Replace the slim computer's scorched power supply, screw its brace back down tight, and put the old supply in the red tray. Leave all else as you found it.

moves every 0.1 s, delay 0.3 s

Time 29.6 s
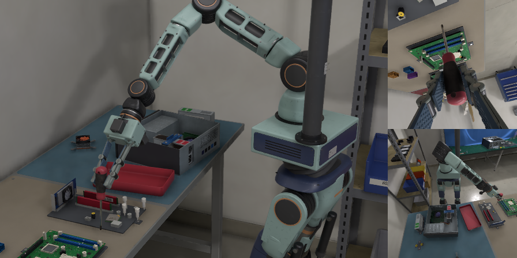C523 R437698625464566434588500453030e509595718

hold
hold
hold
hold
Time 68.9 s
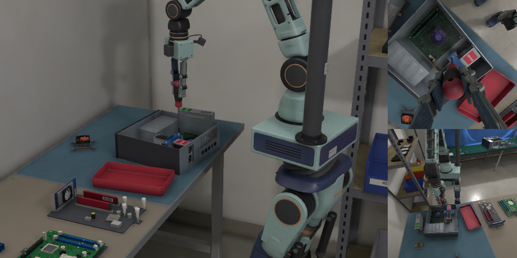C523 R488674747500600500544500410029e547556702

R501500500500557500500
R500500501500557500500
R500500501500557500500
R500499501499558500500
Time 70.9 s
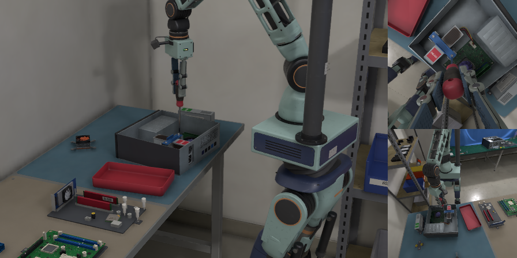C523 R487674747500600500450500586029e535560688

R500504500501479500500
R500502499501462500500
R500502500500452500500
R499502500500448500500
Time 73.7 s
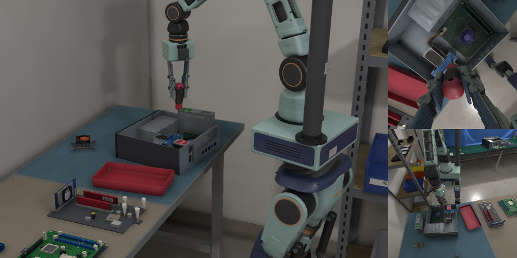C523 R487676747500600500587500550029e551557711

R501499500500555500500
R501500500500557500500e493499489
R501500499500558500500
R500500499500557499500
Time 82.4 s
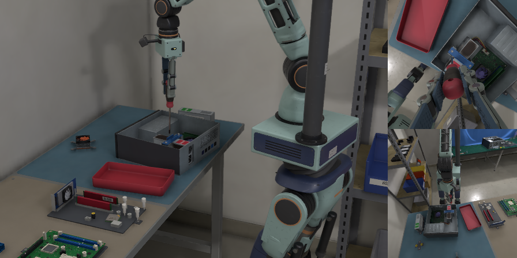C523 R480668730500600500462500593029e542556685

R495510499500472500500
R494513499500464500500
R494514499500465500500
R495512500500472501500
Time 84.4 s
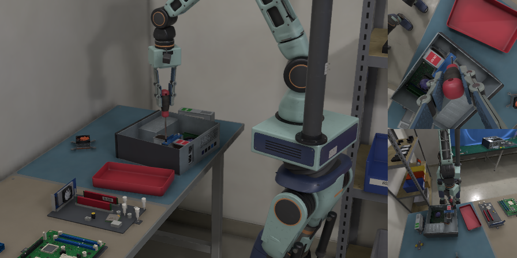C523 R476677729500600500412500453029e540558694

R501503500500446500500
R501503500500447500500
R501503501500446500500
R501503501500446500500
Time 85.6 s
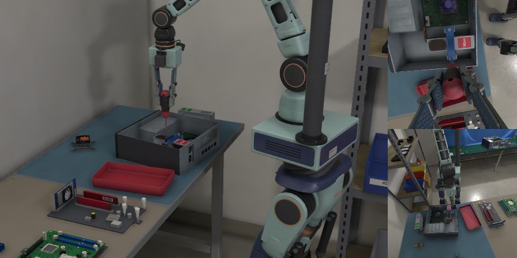C523 R477677729500600500597500474029e546558706

R499502500500451501500
R499498500
R500494500500502501500
R500493500500530500500
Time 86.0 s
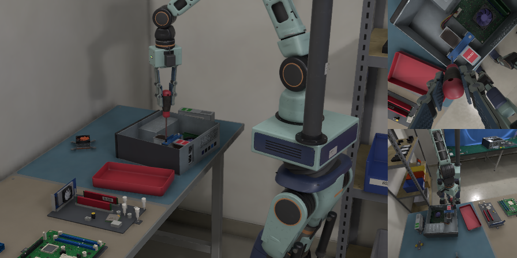C523 R477677730500600500587500549029e547559710

R501497500499549500500
R501499500499556500500
R502500500500557499500
R501499500500558499500
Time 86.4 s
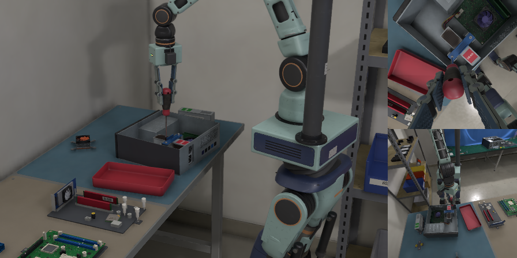C523 R477675730500600500594500535029e548558709

R500500499500558500500
R501499499500557500500
R501499500500558500500
R500500500500557500500
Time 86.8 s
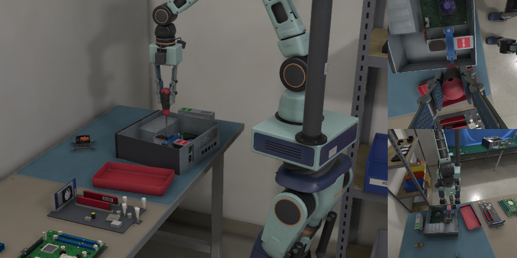C523 R477675730500600500588500453029e547557705

R500500500499556500500
R501500500499558500500
R501499500500557500500
R500500500500557499500
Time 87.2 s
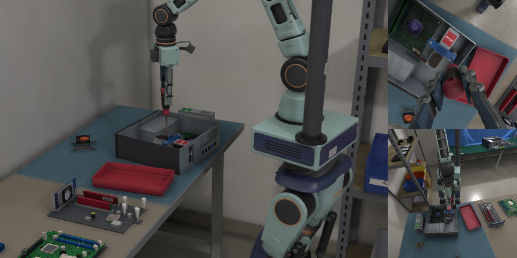C523 R477675729500600500522500402029e545557701

R500500500500558500500
R500500501500557500500
R501499500500557500500
R500499500499558500500
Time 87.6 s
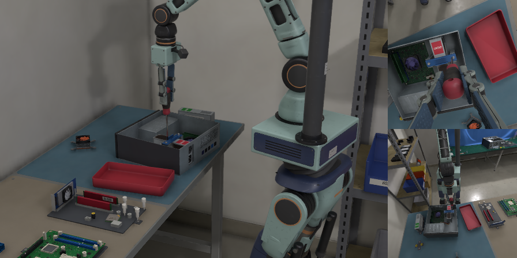C523 R478674729500600500441500420029e544557697

R500500501500557500500
R501500502500557500500
R501499501500556500500
R501499500500557500500
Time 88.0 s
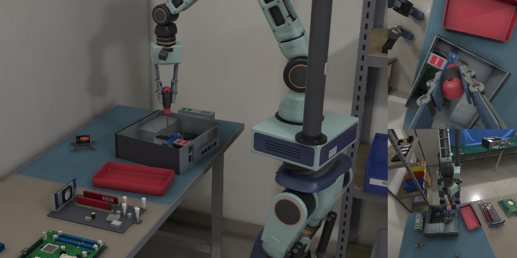C523 R478674730500600500400500493029e542557694

R501500501500554500500
R501500501500534500500
R500500500500512500500
hold
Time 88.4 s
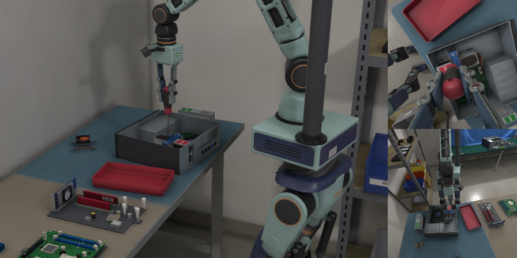C523 R478674730500600500428500570029e540557690

hold
R496501499500498500500
R494503499500497500500
R495504499
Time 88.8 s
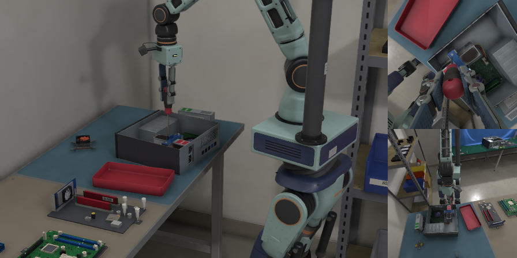C523 R478674730500600500444500583029e540557689

R498504500500498500500
R500505500
R501506500500496501500
R500504500500480500500
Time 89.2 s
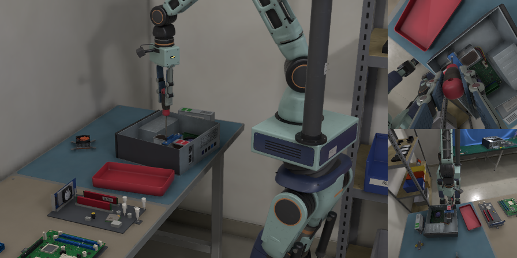C523 R476676730500600500441500581029e538558689

R499503500500462500500
R499503499500452500500
R500503499500448500500
R500503499500447500500
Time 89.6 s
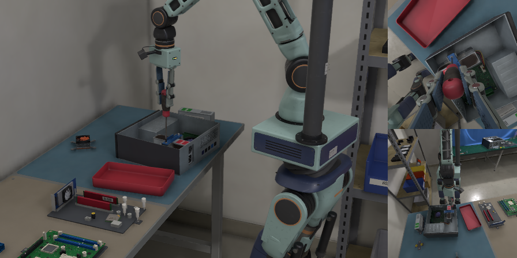C523 R476677730500600500426500567029e538558690

R500503500500446500500
R501503500500446500500
R501503500500447500500
R501503499500446500500
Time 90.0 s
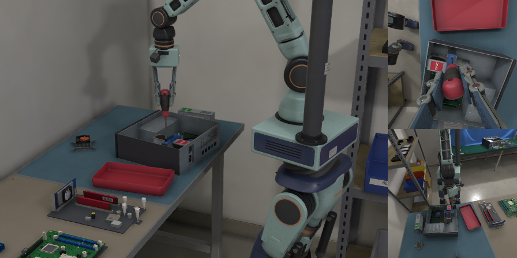C523 R476677729500600500400500496029e540558694

R500503499500447500500
R501503500500446500500
R501503500500446500500
R501503500500446500500
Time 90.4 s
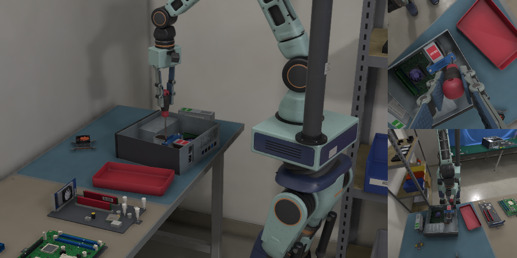C523 R476677729500600500432500426029e542558697

R501503500501446500500
R500503500501446500500
R500503501501446500500e501501506
R500503501500445500500
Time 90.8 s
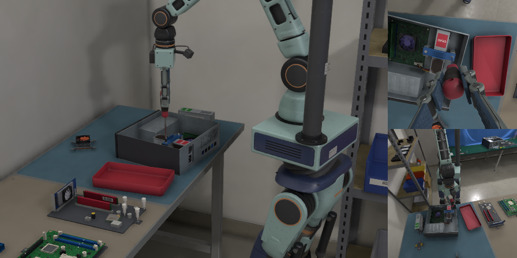C523 R477677729500600500505500400029e544557701

R500503501501445500500
R500503500501446500500
R500503501501446500500
R500503501500446500500
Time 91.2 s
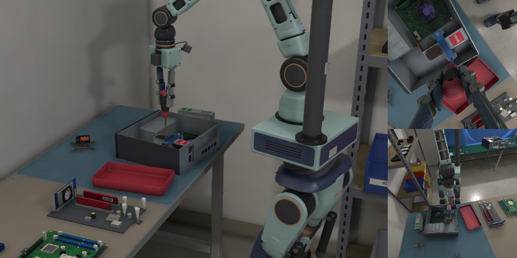C523 R477677729500600500575500433029e545558705

R500502501500450501500
R500498501
R500494500500503500500
R500493500500530500500
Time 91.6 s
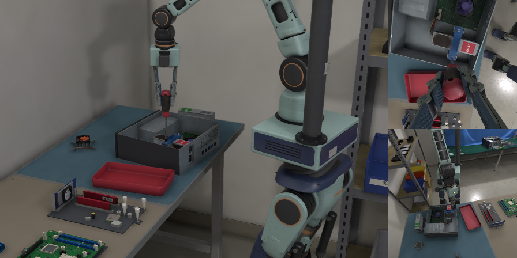C523 R477677730500600500600500506029e547558709

R500496499500548500500
R501499499500555500500
R501500499500558499500
R501500499500557499500
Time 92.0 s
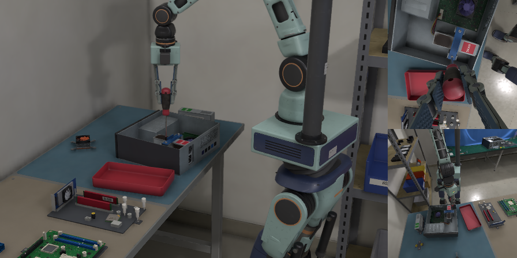C523 R477675730499600500600500491029e548558708

R500499499500556500500
R500499500500558500500
R500500500499557500500
R500500500499557500500
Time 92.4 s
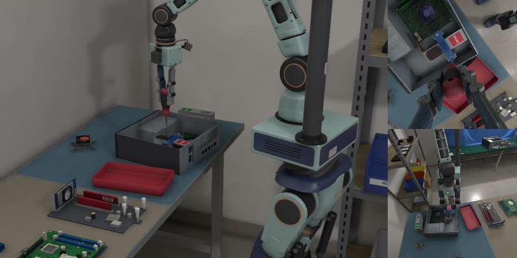C523 R477675729500600500558500419029e546557704

R500500500500558500500
R500499500500557500500
R500499500500557500500
R501500500500558500500
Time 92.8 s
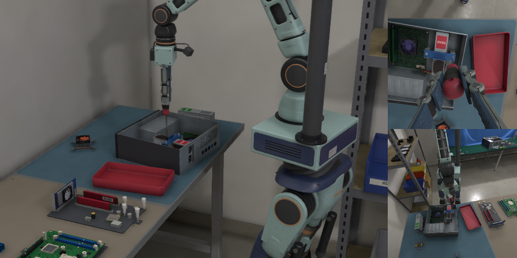C523 R477674729500600500477500403029e545557700

R501500500500557500500
R501500500500557500500
R501499501500558500500
R501500501500556500500
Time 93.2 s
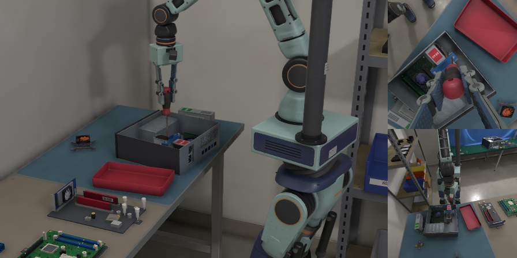C523 R478674729500600500411500453029e543557696

R501500500500557500500
R501500500500558500500
R501499500500557500500
R501499501500556500500
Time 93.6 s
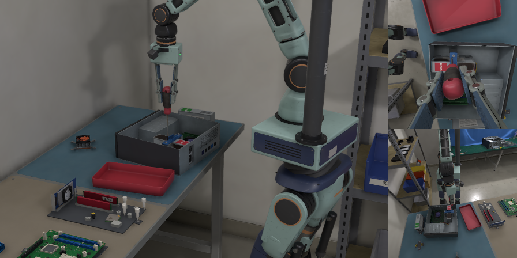C523 R478674730500600500407500536029e542557693

R501499501500553500500
R501500500500534500500
R501500500500512500500
R500500500
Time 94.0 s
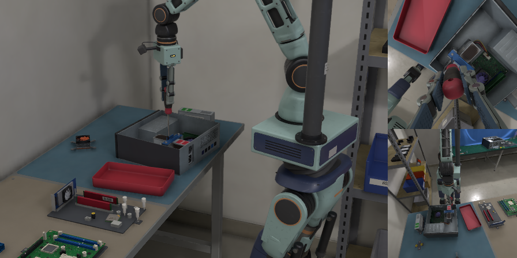C523 R478674730500600500466500594029e540557689

hold
R499500500
R496502500500498500500
R493503499500497500500
R494504499
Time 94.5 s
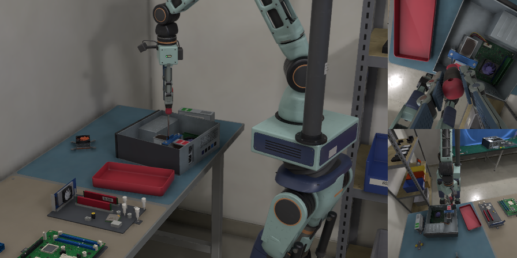C523 R478674730500600500486500599029e540557687

R497504500500498501500
R500505500
R501506500500495500500
R500506500500478500500
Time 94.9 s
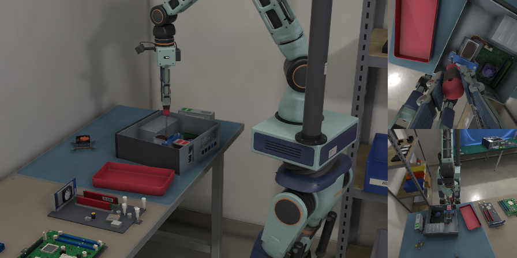C523 R476675729500600500483500599029e538558688

R500506500500460499500
R500506500500449500500
R500506500500444500500
R500506499501442500500
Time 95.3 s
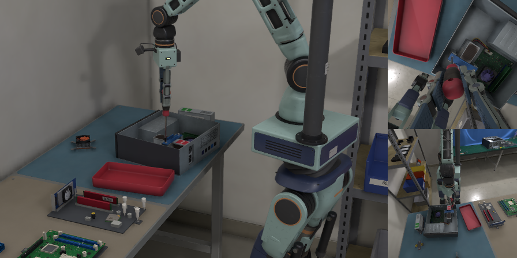C523 R476676729499600500468500595029e538558689

R500506499501443500500
R500506500500442500500
R500506501500442500500
R501506500500442500500
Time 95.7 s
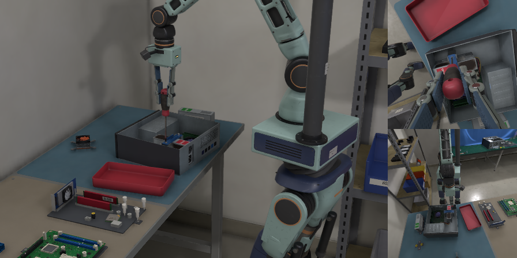C523 R476676729500600500410500543029e540558693

R501506500501442501500
R501506500500442501500
R500506501500442500500
R499506500500442500500
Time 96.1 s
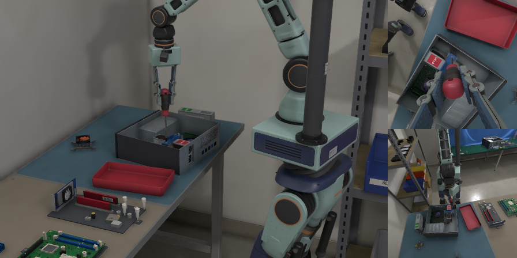C523 R476676729500600500408500461029e542558697

R500506500500442501500
R500506500500443501500
R500505500500441501500
R499505500500441501500
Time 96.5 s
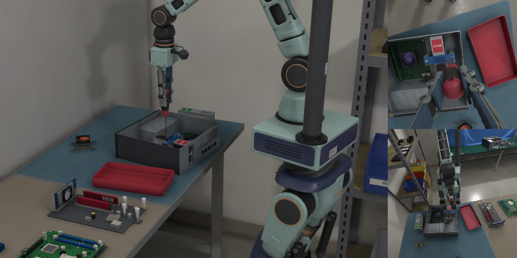C523 R477676729501600500470500405029e543557701

R500505500500441501500
R499505500499442501500
R499505500499441501500
R500503502500441500500
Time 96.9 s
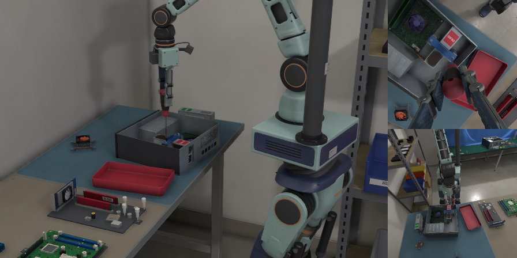C523 R477676729500600501552500414029e546558705

R500502501501443501500
R499502501501442501500
R499502501500441501500
R498502501500443501500e503503511
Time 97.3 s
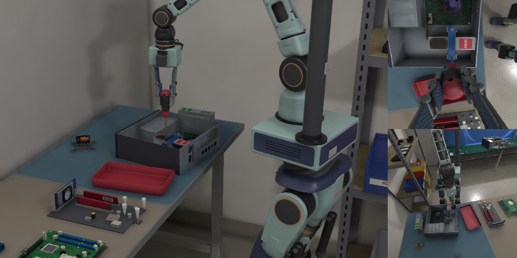C523 R477676729500600500599500483029e547558710

R498501500500447501500
R498497500
R499493500500501501500
R500493500500530501500
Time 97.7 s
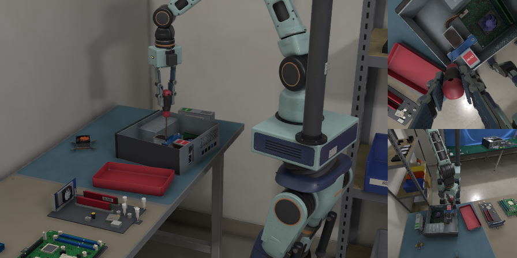C523 R477676730500600500577500563029e549560715

R502497500500549500500
R501500500500555500500
R501500500500557500500
R501500500500557499500
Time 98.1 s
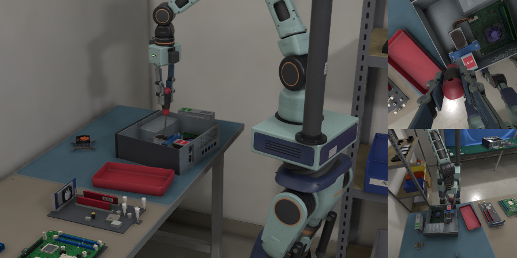C523 R477675730500600500574500567029e550559714

R501499500499557499500
R501499500499558500500
R501499500500557500500
R501500500500557500500
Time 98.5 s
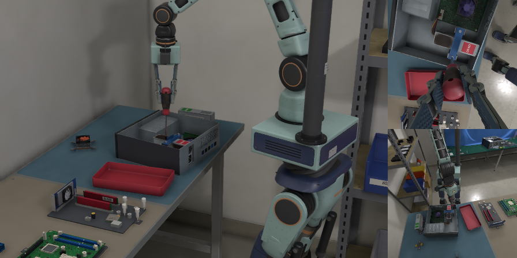C523 R477674730500600500600500490029e548558709

R500500500500558500500
R500500500500557500500
R500499500500557500500
R500499500499557500500
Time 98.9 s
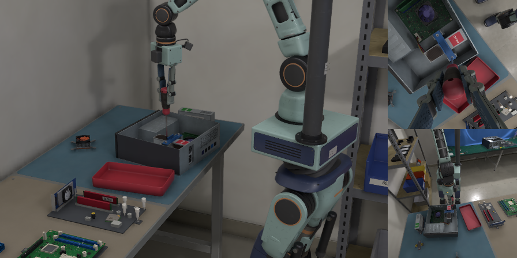C523 R478674730500600500557500418029e547557705

R501500500499557500500
R500500501499558500500
R500500501500556500500
R500500501500557499500
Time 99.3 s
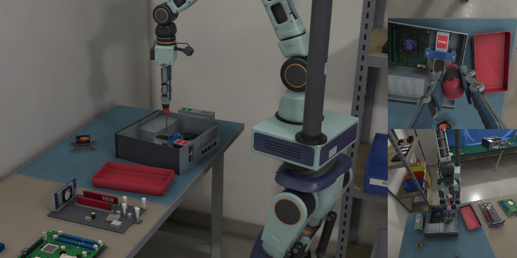C523 R477674730500600500476500403029e546556701

R500500501500557500500
R500499501500558500500
R501499501500558500500
R501500501500557500500
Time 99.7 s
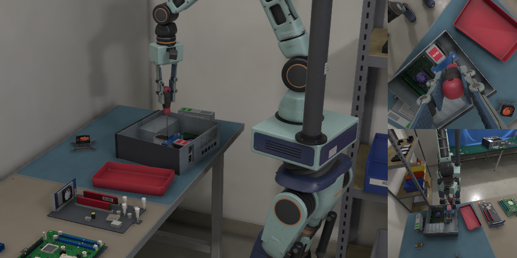C523 R478674730500600500411500454029e544557697

R501500501500554500500
R500499500500534500500
hold
hold
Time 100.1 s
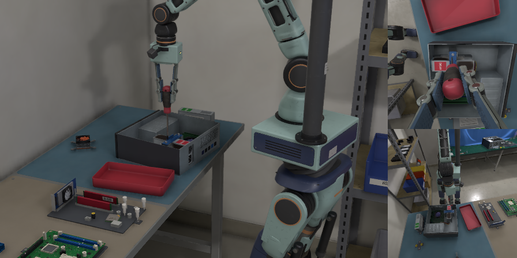C523 R478674730500600500407500538029e542557694

hold
R497502499500499500500
R495504497499497500500
R496505498
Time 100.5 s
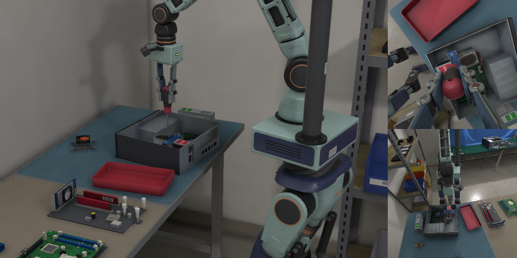C523 R478674731500600500423500563029e541557692

R499504499500498500500
R501505500
R501506500500495501500
R500504500500480500500
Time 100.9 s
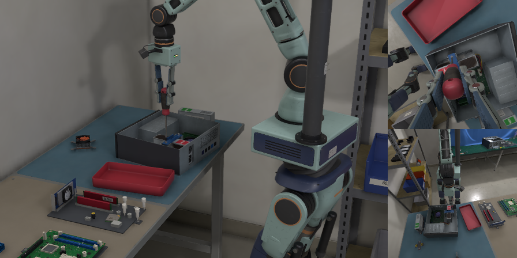C523 R476675730500600500421500561029e540558693

R499503499500463500500
R499503499500452500500
R500503499500447500500
R500503499500445500500
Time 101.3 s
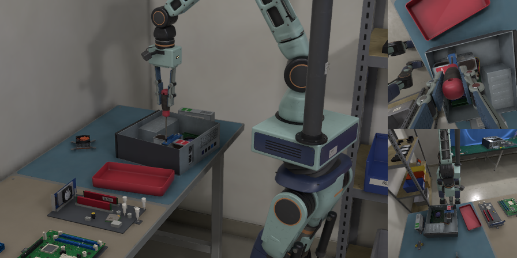C523 R476676730500600500410500544029e540558694

R500503500500447500500
R500503500500446500500
R501503500500447500500
R501503500500447500500
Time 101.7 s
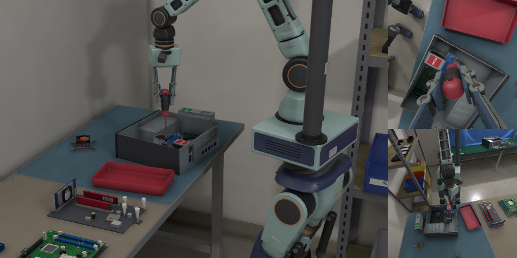C523 R476676729500600500405500469029e541557697

R501503500500446500500
R500503500500446500500
R500503500500446500500
R501503500500446500500
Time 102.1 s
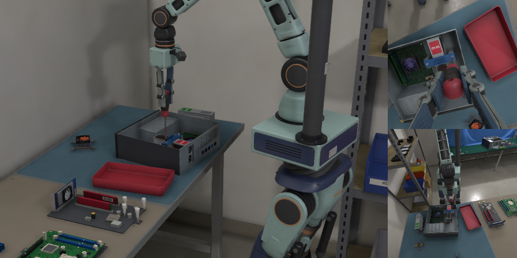C523 R477676729499600500455500410029e543557701

R501503500500447500500
R501503500501446500500
R500503500501446500500
R500503501500447500500
